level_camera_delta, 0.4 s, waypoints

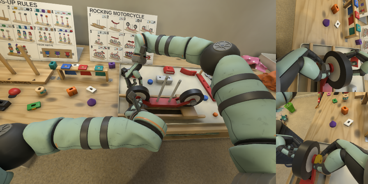R 41 360 345, 43 57 -70, -82 56 -5, 12, tips 13 22 104, 13 55 105, 6 37 56. L 44 360 277, 33 23 92, 58 -82 0, 8, tips 13 -25 104, 13 -54 105, 6 -37 52. Base. Head -25 31. Camera 455, 9 73 68, 99 -13 0

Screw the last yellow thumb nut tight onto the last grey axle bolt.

R498502500503498428488t503530487i506469485m500500498 L501500500498499551492t504470486i505529486m500500500 B500500500 E501500
